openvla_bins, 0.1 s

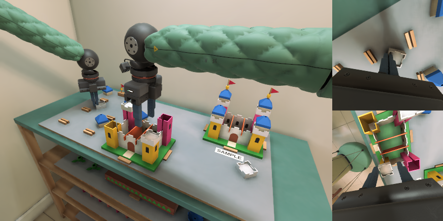R -63 21 510, -4 86 51, 50 -42 76, 52. L -341 -36 829, -5 86 51, 90 -18 39, 2. Base. Camera 441, 5 -86 -51

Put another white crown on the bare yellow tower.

124 113 146 128 134 132 121 128 123 126 128 128 128 0 128 128 128
